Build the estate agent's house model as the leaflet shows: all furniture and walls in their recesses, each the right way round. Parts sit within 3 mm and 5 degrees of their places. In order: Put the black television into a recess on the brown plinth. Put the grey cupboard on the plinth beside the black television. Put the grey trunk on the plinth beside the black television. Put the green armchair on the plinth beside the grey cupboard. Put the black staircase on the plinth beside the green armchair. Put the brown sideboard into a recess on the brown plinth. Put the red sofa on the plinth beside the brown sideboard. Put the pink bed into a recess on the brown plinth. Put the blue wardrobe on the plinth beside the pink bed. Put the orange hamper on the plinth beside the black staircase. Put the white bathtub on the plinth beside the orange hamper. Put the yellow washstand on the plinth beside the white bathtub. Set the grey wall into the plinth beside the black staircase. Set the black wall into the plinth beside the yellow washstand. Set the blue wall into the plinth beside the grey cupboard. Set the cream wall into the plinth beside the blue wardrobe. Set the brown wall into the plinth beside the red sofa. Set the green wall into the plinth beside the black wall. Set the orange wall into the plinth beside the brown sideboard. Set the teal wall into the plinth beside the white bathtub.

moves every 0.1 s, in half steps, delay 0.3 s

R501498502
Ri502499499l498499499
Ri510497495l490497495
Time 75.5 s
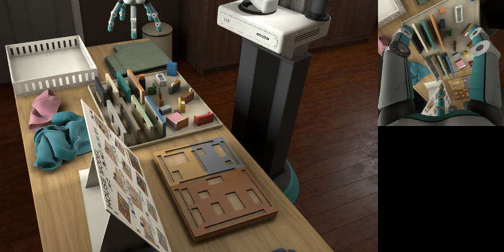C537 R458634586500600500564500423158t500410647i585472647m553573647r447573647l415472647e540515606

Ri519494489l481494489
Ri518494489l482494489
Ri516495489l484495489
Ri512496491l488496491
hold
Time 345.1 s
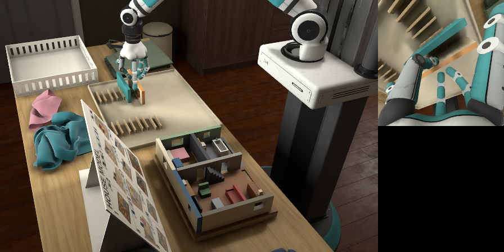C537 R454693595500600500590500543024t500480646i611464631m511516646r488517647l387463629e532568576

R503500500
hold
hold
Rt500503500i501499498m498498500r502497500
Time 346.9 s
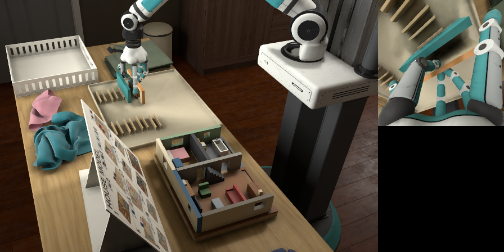C537 R454695595500600500590501543008t500487646i604466637m507510646r493510646l395466636e532568576

R523410474500482500500
R540420454500470500500i496502502l503501502
R554440432502458499500i495502503l504501503
R567462414500446497500
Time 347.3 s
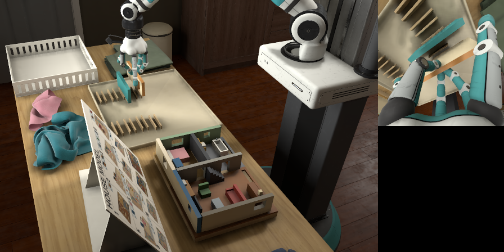C537 R455681593499600500588501547008t500487646i598468641m507510646r493510646l400468640e539558573

R576482405499440498500i495502502r507489492l501500501
R580494401499436498500i497501501l498499498
R580498401500436500500
R579500400500436500500i498501501r506489493
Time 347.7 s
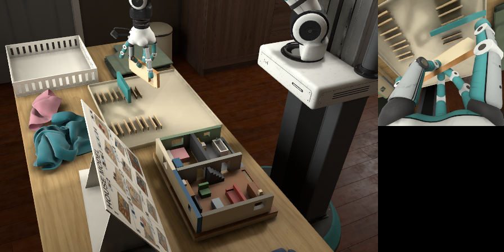C537 R467670578500600500567500574008t500487646i594469643m507510646r493510646l403468642e551546564

R579500400499436498500
R580498401499436498500
R580498401499436498500
R579498403499436498500
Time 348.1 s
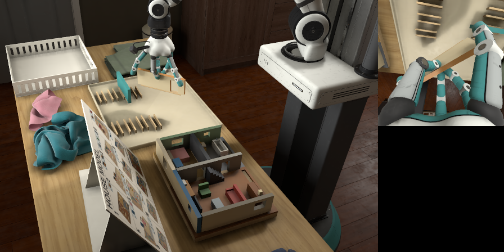C537 R485670556499600501524499597008t500487646i590471644m507510646r493510646l405469643e562538555

R577500401499434498500
R577500401499434498500
R580498401499436498500
R580498401499436498500
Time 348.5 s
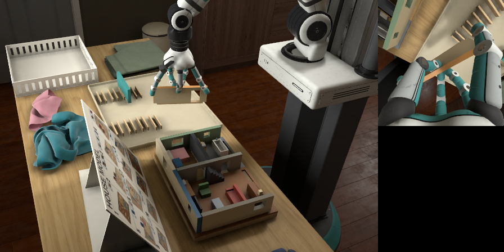C537 R502670534499600501475499597008t500487646i589471645m507510646r493510646l405469643e573533549

R577498401497436500500
R577498401497436500500
R577498401498436497500
R577498401498436497500m494489493r506488493l495499497
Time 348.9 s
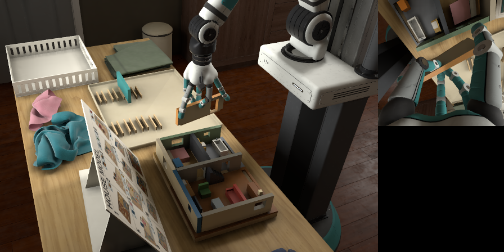C537 R520670512499600501432499573008t500487646i589471645m507510646r493510646l405469643e581531543

R577498401499436498500
R577498401499436498500
R576498400499436498500
R574498404499438498500
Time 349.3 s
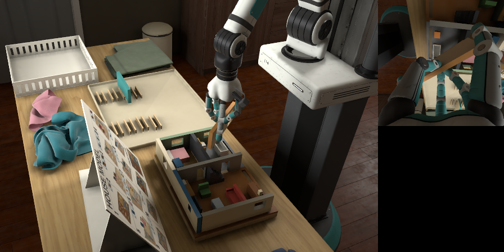C537 R537670490499600501405499532008t500487646i589471645m507510646r493509646l404469643e586531537

R569498410499442498500
R559506426498452497500
R542518447498464497500
R524534466497478500500
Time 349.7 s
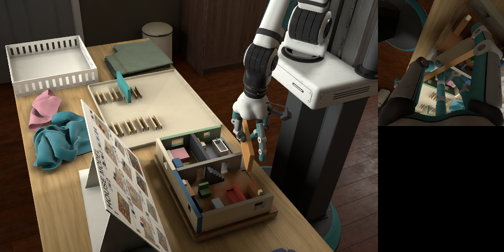C537 R554670469499600501401499485008t500487646i589471645m507510646r493509646l401468640e589533528

R510552484497490500500
R505560496
R500556500
R498542501
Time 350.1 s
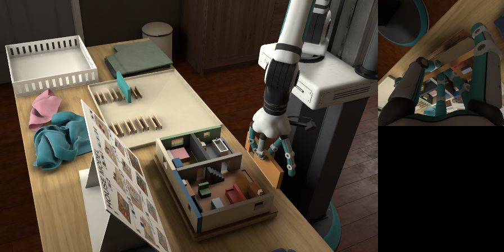C537 R562676458499600500407499462008t500487646i589471645m507510646r493509646l401468640e588537519

R500524503500500500500
R502508503
R501500502
hold
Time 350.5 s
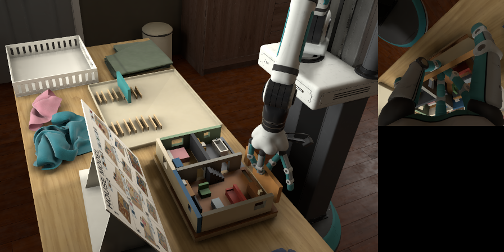C537 R562687458500600500408500462008t500487646i589471645m507510646r493509646l401468640e585542512

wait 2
Rm495489493r505488492
R501496504
hold
R500498503
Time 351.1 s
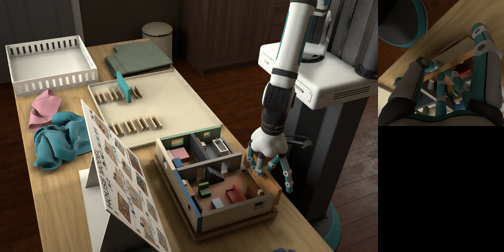C537 R562688458500600500408500461008t500487646i589471645m507510646r493509646l401468640e585542512

hold
hold
R496502501
R493506501499498498500
R492506499500498497500
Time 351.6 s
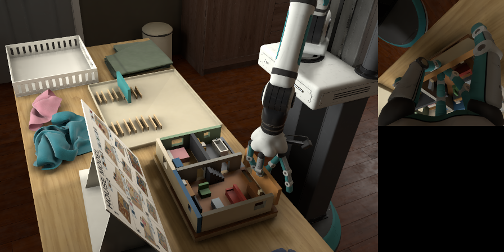C537 R562688458500600500408500462008t500487646i589471645m507510646r493509646l401468640e585542512

R493504501
hold
hold
hold
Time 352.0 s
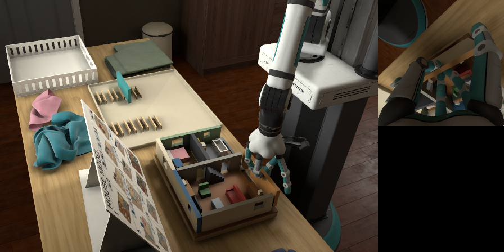C537 R560690457501600501408501461008t500487646i589471645m507510646r493509646l401468640e583543511

R501500502
hold
hold
hold
R499496498504500499500
